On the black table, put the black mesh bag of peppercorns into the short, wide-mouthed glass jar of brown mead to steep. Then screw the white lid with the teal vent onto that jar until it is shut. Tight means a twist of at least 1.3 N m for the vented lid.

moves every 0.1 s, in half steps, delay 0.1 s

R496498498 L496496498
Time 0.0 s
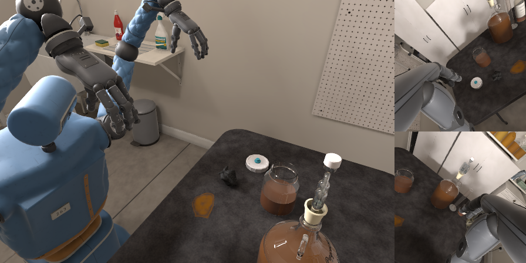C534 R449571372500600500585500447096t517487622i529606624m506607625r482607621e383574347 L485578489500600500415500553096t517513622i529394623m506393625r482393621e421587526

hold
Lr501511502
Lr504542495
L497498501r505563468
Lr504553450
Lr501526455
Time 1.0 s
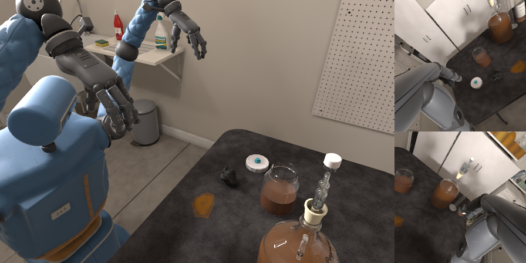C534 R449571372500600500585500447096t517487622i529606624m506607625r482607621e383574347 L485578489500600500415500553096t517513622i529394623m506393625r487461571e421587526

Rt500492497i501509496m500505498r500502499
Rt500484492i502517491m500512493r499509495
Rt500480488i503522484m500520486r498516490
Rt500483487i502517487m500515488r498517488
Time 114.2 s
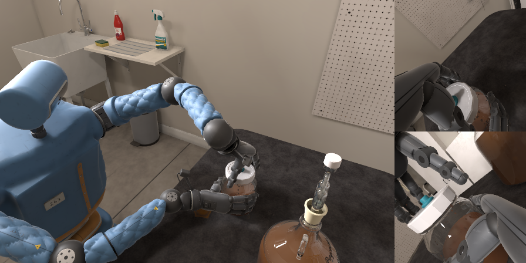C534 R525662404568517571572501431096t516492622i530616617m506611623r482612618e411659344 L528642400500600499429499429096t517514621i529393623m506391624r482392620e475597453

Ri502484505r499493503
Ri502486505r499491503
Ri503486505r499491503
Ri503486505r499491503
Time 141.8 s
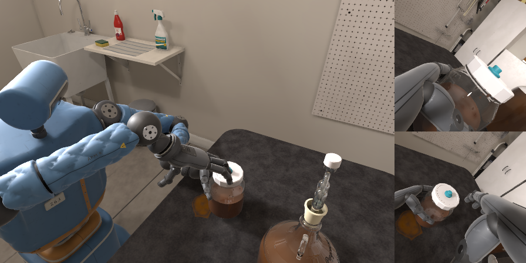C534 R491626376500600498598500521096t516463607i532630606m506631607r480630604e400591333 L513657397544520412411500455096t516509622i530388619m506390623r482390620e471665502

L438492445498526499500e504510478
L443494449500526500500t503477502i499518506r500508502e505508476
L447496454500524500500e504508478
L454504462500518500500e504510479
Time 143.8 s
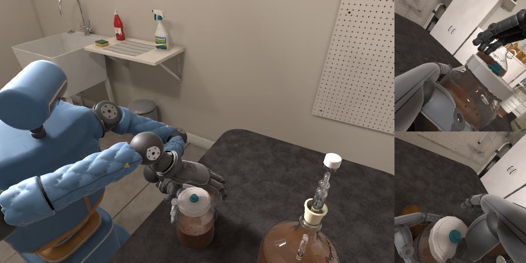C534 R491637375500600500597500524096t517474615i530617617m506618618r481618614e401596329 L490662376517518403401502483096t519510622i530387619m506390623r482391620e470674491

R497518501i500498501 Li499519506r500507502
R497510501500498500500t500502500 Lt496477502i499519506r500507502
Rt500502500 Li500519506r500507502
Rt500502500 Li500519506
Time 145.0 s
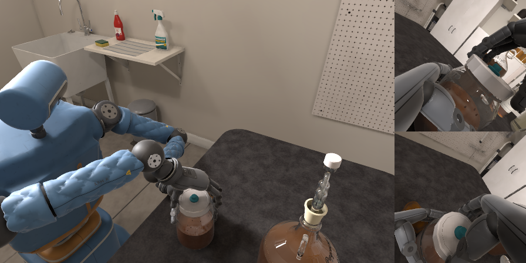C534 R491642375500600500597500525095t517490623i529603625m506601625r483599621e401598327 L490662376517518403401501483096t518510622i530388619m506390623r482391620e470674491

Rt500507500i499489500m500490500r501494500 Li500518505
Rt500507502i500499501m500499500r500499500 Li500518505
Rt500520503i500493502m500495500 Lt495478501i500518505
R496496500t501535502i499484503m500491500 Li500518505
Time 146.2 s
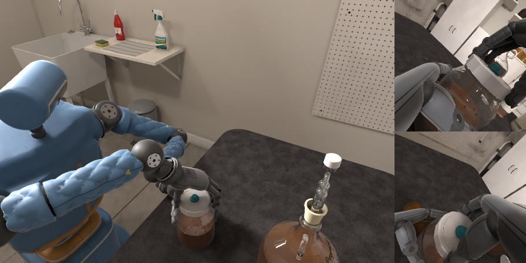C534 R491642375500600500597500523082t516498625i528597625m506598625r483594621e401598327 L490662376517519403401501483096t517509622i530387618m506390623r482390620e470674491

R501512498500532500500t505534500 Li500520506
R500512496499534502500 Li500520506m501514501
R502512492499534502500t513535501 Li500520506m501514501
R503512490499532502500t517536501 Lt495480501i500520506m501514501
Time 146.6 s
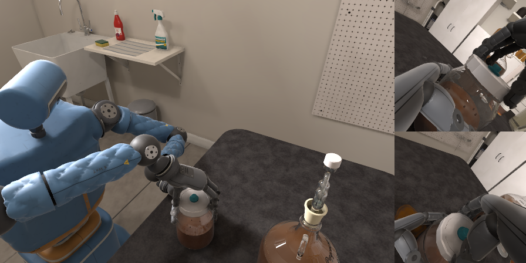C534 R490642377501600501600499504082t506498623i528595626m506598624r483594621e401594330 L489662376514518403401500486096t516509622i530388618m506390623r482390620e470673492

R501510489499528502500t520536501i498483501m499486500 Li500520506r501512503
R502510496499520502500 Li500520506
R502508496499518502500t521536501m499488500 Li500520506
R502508496501518503500t522537501m499488500 Li500520505
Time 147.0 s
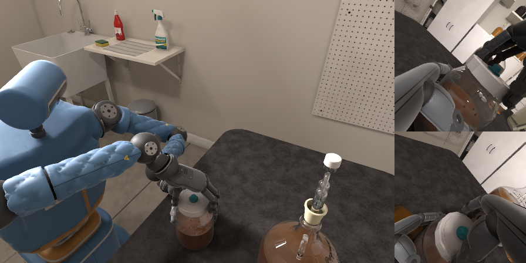C534 R490643376501600500600499493081t507497623i528595626m506596625r483594621e401593332 L489662376512518402401500487096t516509622i530388619m506390623r482391620e470673493

R501510498501520503500t523537501i498483502m498488500 Li500520505
R502510501499520502500t524537501i497483502m498489500 Li500520505
R502510501t524537500i497483501m498489499 Li500519505
Rt524538500i497482501m498489499 Li500518505
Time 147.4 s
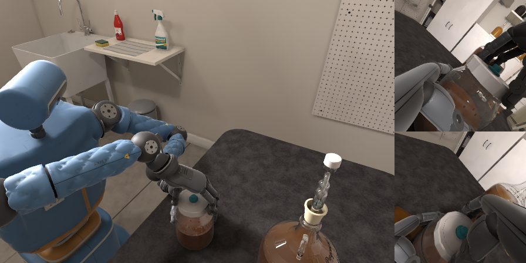C534 R490643375501600500599499489082t509497623i528595626m506596625r483594621e401592333 L489662376512518402401500488096t516509622i530389619m506390623r482391620e470672493

Rt523538500i497482501m498489500 Li500518506
Rt523538500i497482502m497489500 Li500519506
R499498502500500500500t523538500i497482502m497489500 L499496502500500500500i500519506
Ri496482502m497489500 Li500520506
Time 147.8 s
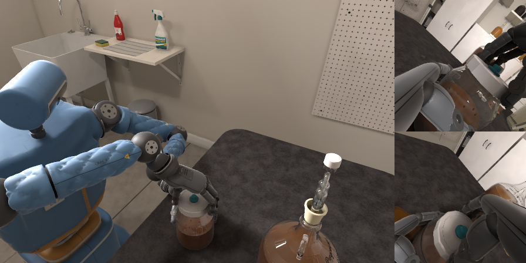C534 R490643375501600500599499490082t513497624i528596626m506596625r483594621e401592333 L489662376511518402401500489096t516509622i530388619m506390623r482391620e470672493

Rt518537499i496481501m497490499 Lt497480502i500520506
Rt514536499i496480501m497490499 Li500520506
Ri496480501m497490499 Lt499481502i500520506
Ri496480502m497490500 Li500520506
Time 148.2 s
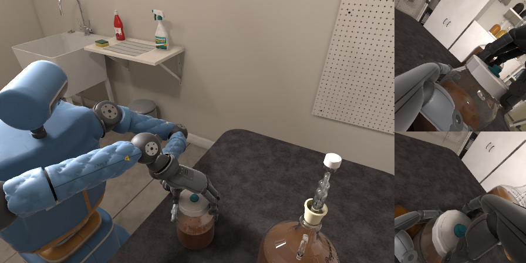C534 R491643374500600500600500493082t519498625i528597625m506595624r483594621e400592332 L490662377508517402400499492096t514510622i530388619m506390623r482390620e470671496

Ri496480502m497489500 Lt500480502i500520506m500513502r500512503
R498502504501512498500t513536499i496480502m497489500 Li500519506r500512503
R498504504501520498500i496479502m497489500 Li500520506r500512503
R500506504500526500500i496479502m497489500 Lt501480502i500520506r500513503
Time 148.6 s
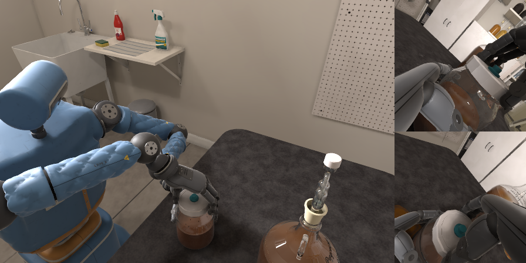C534 R490643374501600500600499491082t518498625i528597625m506596625r483594621e400592332 L490662377508517402400499492096t514509622i530388619m506390623r482390620e470671495

R500508504500526500500i497480502m497489500 Li500520506m500513501r500513503
R501508503500522500500t517536500i497480502m497489500 Li500520505r500512503
R501508503500518500500t519536500i497481502m497489500 Lt501480502i500520505r500512503
Rt520537500i497481502m497489500 Lt502480502i500520505r500512503
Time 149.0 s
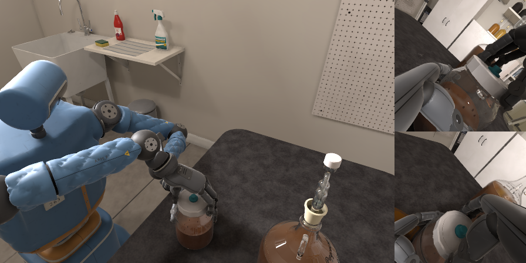C534 R490643375501600499598499482082t514497624i528596626m506596625r483594621e401591334 L489662376506517402400499493096t515510622i530389619m506391624r482391620e470671496

Ri497481502m497489500 Li500519505r500512503
Rt521537500i496481502m497489500 Li500518505r500512503
Rt521537499i496481501m497490499 Li500518505r500512503
Ri496481501m497490499 Li500518505r500512503
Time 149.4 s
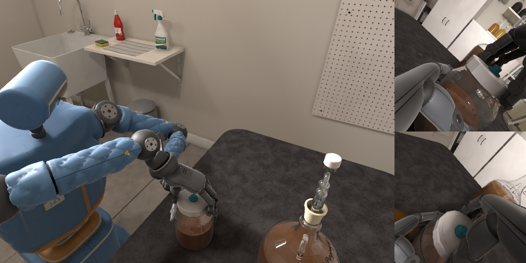C534 R490643375501600499598499482082t514497624i528596626m506595625r483594621e401591334 L489662376506517402400499494096t516510622i530389619m506391624r482391621e470671496

Ri496481501m497490499 Li500519505r500512503
Rt522537499i496482501m497490500 Li500519505r500511503
R501508503i496481501m497490500 Lt501480502i500519505r499511503
Ri496481502m497490500 Li500519505r499511503
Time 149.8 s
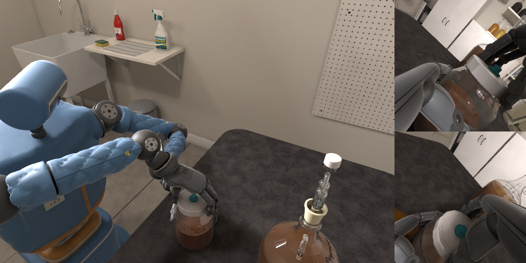C534 R490643375501600499598499482082t515497624i528596625m506595624r483594621e401591334 L489662376506517402400499493096t516510622i530389619m506391624r482391621e470671496

Ri496481502m497490500 Li500519506r499512503
Ri496481502m497490500 Li500519506r499512503
Rt521537499i496481501m497490500 Lt501480502i500519506r499511503
Rt512520502i498489501m498494500 Li500520506r499511503
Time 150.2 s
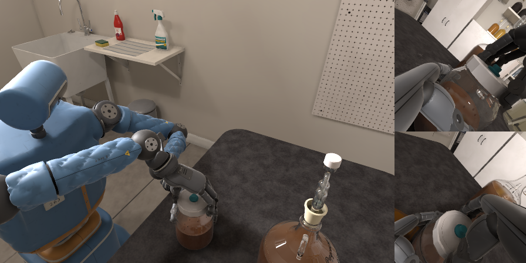C534 R490643375501600499598499482082t516497624i528596626m506595625r483594621e401591334 L489662376506517402400499494096t516510622i530388619m506391624r482391621e470671496

Rt501502500i500499500m500499500 Li500520506r499511503
Rt500499500i500501500m500501500r500501500 Li500520506r499511503
Rt501499501i500501501m500502500r500502500 Li500520505r499511503
R499504502500508500500t503500501i500501501m500502500r500503500 Lt501480502i500520505m500512501r499511503
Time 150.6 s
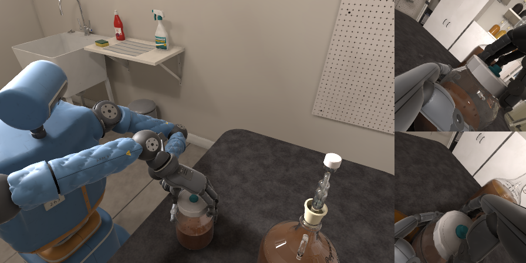C534 R491643375501600500598499479087t513494623i528598625m506597624r483594621e401591334 L489662376509518402400500491096t516510622i530388619m506391623r482391621e470671495

Rt503500501i500501500m500503500r500504500 Li500520505r499511503
Rt504496500i501506498m500510500r499510500 Li500519505r499512503
Rt505490496i501514494m500515497r499515497 Li500519505r499512503
Rt505486492i502518490m500515495r498516495 Li500519505r499511503
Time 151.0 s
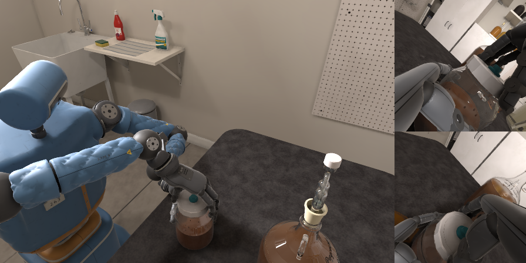C534 R491644375501600500597499477096t514488622i529603625m506603625r482602621e401591335 L489662376511518402401500489096t517510622i530389619m506391623r482391621e470672494

Rt504486491i502514492 Li500519505r499511503
R496496500t500496497i501506496 Li500519505r499511503
Rt499502501i500499500r500502499 Li500519505r499511503
Li500519505r499511503
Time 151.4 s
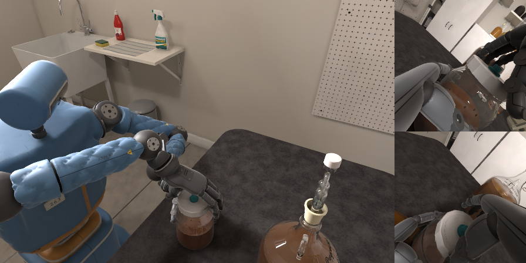C534 R491644375500600500597499477096t518475615i530618617m506616620r481615616e401591335 L490662376512518402401500488096t517511622i530389619m506391623r482391621e470672494

Li500519505r499511503
Ri500499501 Li500519505r499511503
Li500519505r499511503
R498490499t499494498i501504497m500506496r499506496 Li500519505r499511503
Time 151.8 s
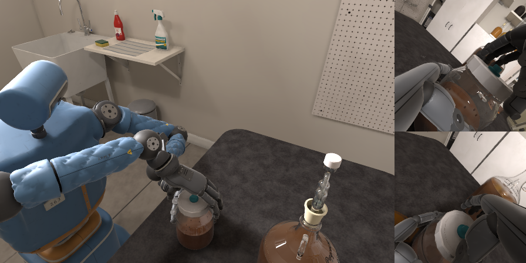C534 R491644375501600500597499476096t517479617i530616618m506616620r481615616e401591335 L490662376512518402401500488096t517511622i530389619m506391623r482391621e470672494

R498472499t499490494i501510492m500511492r499508494 Li500519505r499511503
R496448500t500489493i501510492m500511492r499508494e502502501 Li500519505r499511503
R496426500t500494494r499507495e505506503 Lt500480502i500519505r499511503
R487418498t500498497e502502501 L502490501i500519505r499511503
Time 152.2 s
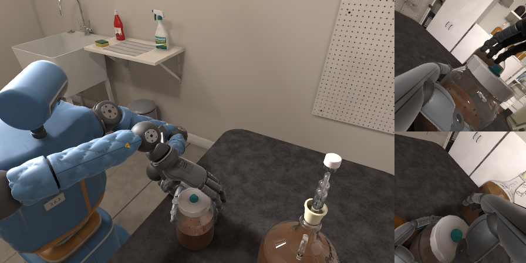C534 R491636375501600500597499476096t517468611i531625611m506626612r480623610e401590336 L490662376512518402401500488096t517511622i530389619m506391623r482391621e470672494

R471418499r500503498 L511480505i500519505r499511503
R454424497 L521470512500498500500i501519505r499511503
R436436499 L532464521498494499500i501519505r499512503
R425448498 L548468529498486499500i501519505r499512503e506478514
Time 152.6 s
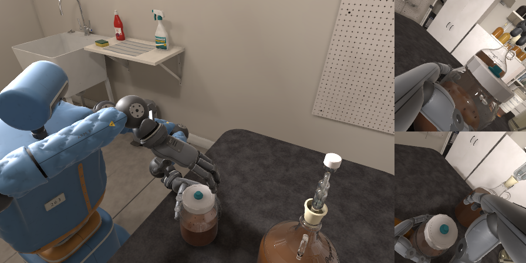C534 R484620375501600500597499476096t517467609i531626610m506628611r480627608e398586335 L493659378513518402401500487096t516510622i530389619m506391623r482391621e471670495

R421454497 L562478537501476498500t502480502i501519505r499512503e504482511
R429460498 L570484544501470498500i501519505r499512503e504490506
R445470499 L573488546501468498500i501519505m499512501r499512503e503494504
R465482498 L575490542501468498500i501519505m499512501r499512503e504496497
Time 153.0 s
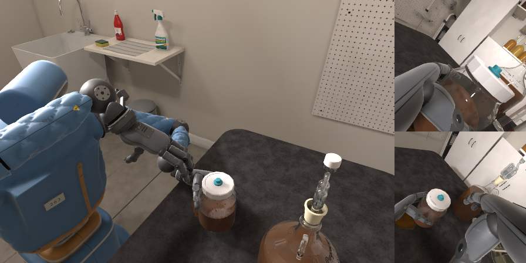C534 R469611375501600500597499477096t517467609i531626610m506628611r480627608e388579328 L508656387530518406405500469096t516511622i530389619m506391623r482391621e472667498

R482490500 L577488538499468497500i501519505m499512501r499512503e504498491
R494496499 L577492534500468500500i501519506r499512503
L581494531500468500500i501519506r499512503e503520468
L581492527501470498500i501519506r499512503e502524461
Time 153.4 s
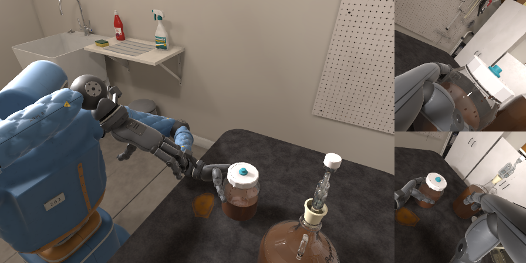C534 R466609375501600500597499476096t517467609i531626610m506628611r480627608e385578327 L525655395549518415413500450096t516510622i530389619m506391623r482391621e472666496

L578496523501470498500t502481502i500520506r499511503e505514458
L570492521499472497500i500520505m499512501r499511503e510502458
L560496519500474500500i500521505m499512501r499511503e510500462
L553498515500480500500i500520505m499512501r498511503e507500468
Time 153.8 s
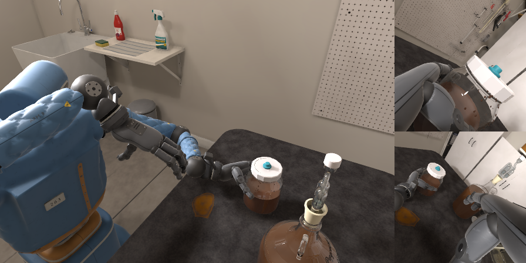C534 R466609375501600500597499476096t517467609i531626610m506628611r480627608e385578327 L545656401569518430428501430096t516511622i530389619m506391623r482391621e473669489

L543502512501490498500i501519505m499512501r498512503e505500480
L531502513501496498500i501519506m499512502r498512503e502498492
L520504510i501519506m499512502r498511503e500498496
L509500504i501519506m499512502r498511503e500500496
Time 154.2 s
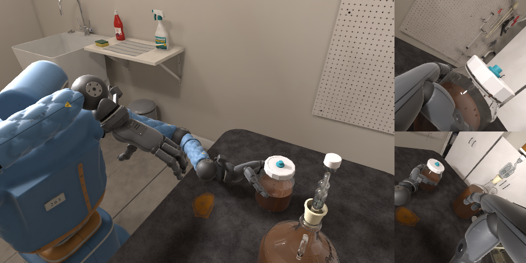C534 R466609375501600500597499477096t517467609i531626610m506628611r480627608e385578327 L555658404574519435434501425096t517510622i530388619m506391623r482391621e474669485

L501498503i501520505m499512501r498511503e502502496
Li501521505m499512501r498511503e502500496
Li501521505m499512501r498511503
Li501519505m499512501r498511503
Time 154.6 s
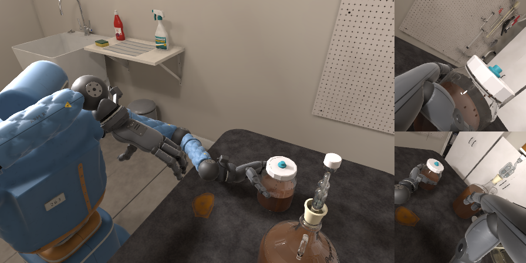C534 R466609374500600500597500476096t517467609i531626610m506628611r480627608e385578327 L556659405574519435434501425096t517511622i530389619m506391623r482391621e474669486

Li501519505m499512501r498511503
Li501519505m499512501r498511503
L496492498i501519506r498511503
Li501519506r498511503
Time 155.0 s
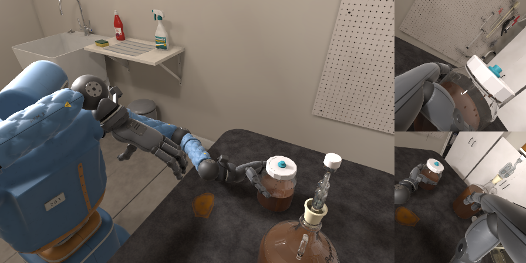C534 R466609374501600500597499476096t517467609i531626610m506628611r480627608e385578327 L556659405574518435434501425096t517511622i530389619m506391623r482391621e474669486

Li501519506m499512502r498511503
Li501520506m499512502r498511503
Li501521506r498511503
Li501521505m499512501r498511503
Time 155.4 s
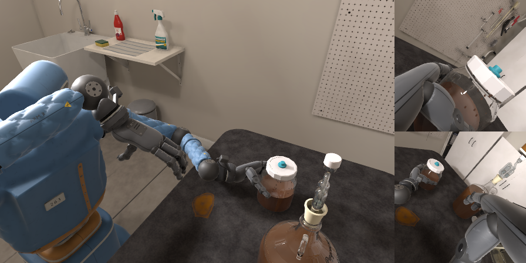C534 R466609374501600500597499476096t517467609i531626610m506628611r480627608e385578327 L556659405574518435434501425096t517511622i530388619m506391623r482391621e474669485

L496498498i501521505m499512501r498511503
L496504498i501520505m499512501r498511503e495514488
L498508499i501519505m499512501r498511503e491520487
L498506499i501519505m499512501r498512503e493518487
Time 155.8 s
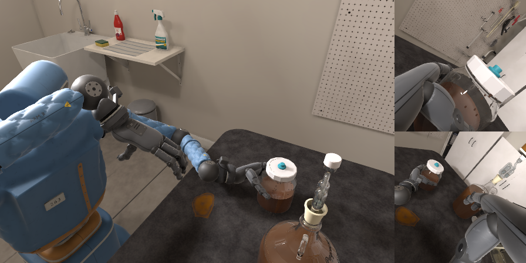C534 R466609374501600500597499476096t517467609i531626610m506628611r480627608e385578327 L556660404574519435434501425096t517511622i530389619m506391623r482391621e474670485

L498502499t501481502i501519505m499512501r498512503
L498500499i501519506r498512503
Li501519506r498511503
Li501520506r498511503
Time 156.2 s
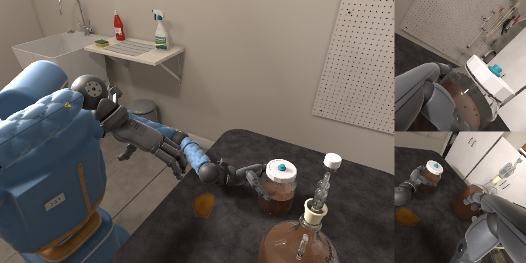C534 R466609374501600500597499476096t517467609i531626610m506628611r480627608e385578327 L557662404574518435434501425096t517511622i530389619m506391623r482391621e473673484

Li501521506r498511503
Li501521506r498511503
L496492500i501521506r498511503
L497492501500500500500i501521506r498511503
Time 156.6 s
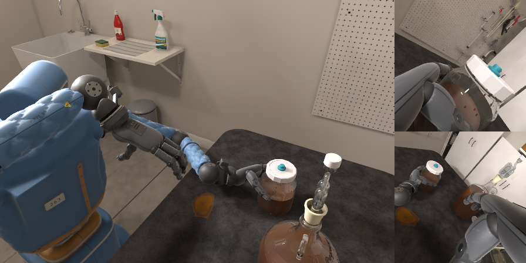C534 R466609374501600500597499476096t517467609i531626610m506628611r480627608e385578327 L557662404574518435434501425096t517511622i530388619m506391623r482392621e472673484

Li501521506r498511503
Lt499481502i501521506r498511503
L496496498t499483502i501519505m499511501r499510502
Lt500492502i501508503m500505501r499504501
